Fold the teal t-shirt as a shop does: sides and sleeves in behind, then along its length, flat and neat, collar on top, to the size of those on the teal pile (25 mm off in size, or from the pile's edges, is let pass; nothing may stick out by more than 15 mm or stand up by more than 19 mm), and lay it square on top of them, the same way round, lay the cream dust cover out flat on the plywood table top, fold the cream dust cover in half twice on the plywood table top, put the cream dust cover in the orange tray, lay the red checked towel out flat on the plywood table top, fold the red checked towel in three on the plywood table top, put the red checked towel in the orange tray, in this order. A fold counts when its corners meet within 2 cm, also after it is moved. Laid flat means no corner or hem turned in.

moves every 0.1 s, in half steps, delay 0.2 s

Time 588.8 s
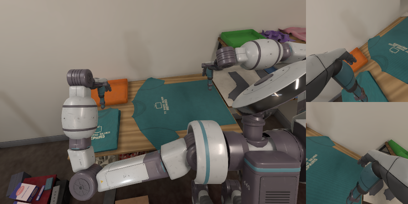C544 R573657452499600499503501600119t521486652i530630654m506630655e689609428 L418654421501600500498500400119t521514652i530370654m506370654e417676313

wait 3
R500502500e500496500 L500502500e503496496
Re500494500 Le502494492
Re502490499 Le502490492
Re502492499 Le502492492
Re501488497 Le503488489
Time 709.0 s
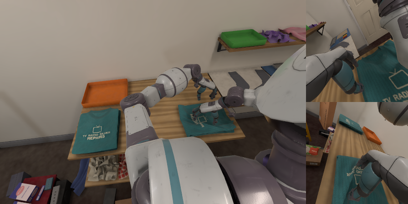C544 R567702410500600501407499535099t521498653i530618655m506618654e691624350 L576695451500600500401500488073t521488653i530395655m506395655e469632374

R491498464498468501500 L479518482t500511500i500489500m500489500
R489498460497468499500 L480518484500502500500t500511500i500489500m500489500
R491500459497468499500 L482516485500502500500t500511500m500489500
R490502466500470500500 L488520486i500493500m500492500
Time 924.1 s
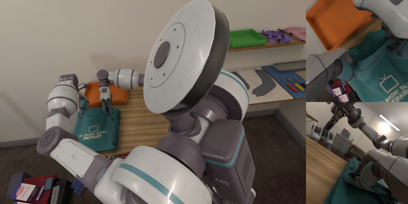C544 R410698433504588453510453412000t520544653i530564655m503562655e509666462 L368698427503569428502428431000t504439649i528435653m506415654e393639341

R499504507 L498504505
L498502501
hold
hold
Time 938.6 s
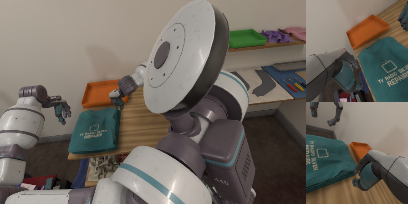C544 R428684430501600501422500563021t522538653i530579655m506580655e543633482 L355674402504596474516474405050t521477653i530407655m506407654e373633281

R452522517499468503500
R452524517499468503500
R456528516501468502500
R460530515501468502500e496498500
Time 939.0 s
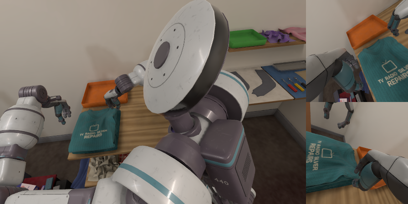C544 R419689434500600501410500545021t521537653i530579655m506579655e543634482 L355674402504596474516474405050t521477653i530407655m506407654e373633281

R471532509499470503500
R481532506499474503500
R492538502499482503500
R498538501
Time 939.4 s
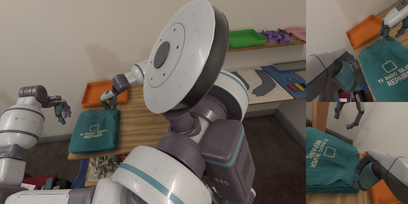C544 R412695436500600501403499524021t521537653i530579655m506579655e542634482 L355674402504596474516474405050t521477653i530407655m506407654e373633281

R500532500
R500524500
R500514500
hold
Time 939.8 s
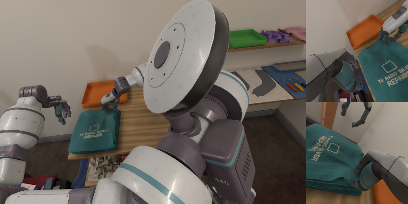C544 R411702437499600501402499519021t521537653i530579655m506579655e543637481 L355674402504596474516474405050t521477653i530407655m506407654e373633281

hold
hold
hold
Rt500499500
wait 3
R499502503
R500502504
R499502507
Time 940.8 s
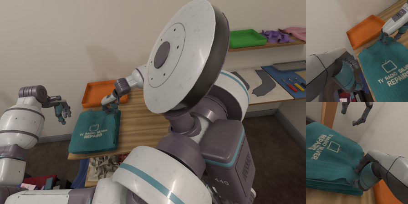C544 R411703437498600501402498519022t521537653i530579655m506579655e543637481 L355674402504596474516474405050t521477653i530407655m506407654e373633281

R500500509
R501500511
R501502511i501501500
R500502509
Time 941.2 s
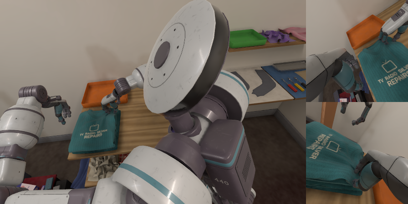C544 R411703438498600501402498519022t521537653i530579655m506579655e544637481 L355674402504596474516474405050t521477653i530407655m506407654e373633281

R499502507
hold
R499500503
Ri499500500
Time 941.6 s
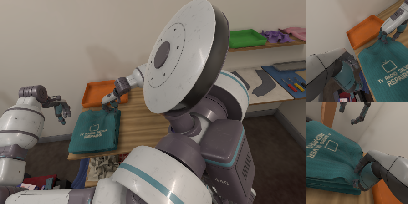C544 R411703440498600501402498519022t521536653i531580655m506579655e544637481 L355674402504596474516474405050t521477653i530407655m506407654e373633281

hold
hold
Ri500499500
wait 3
R500492500498498501500
R501482502
R501470502
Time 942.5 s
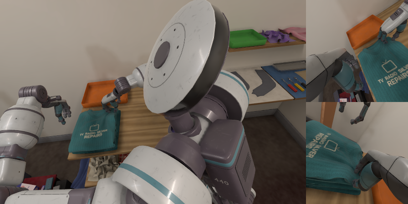C544 R411703440498600500402498518022t521536653i530579655m506579655e544637481 L355675402504596474516474405050t521477653i530407655m506407654e373633281

R500464500500502500500e497480504
R505458497500514500500e497480504
R515458494499526498500
R531462490499532498500
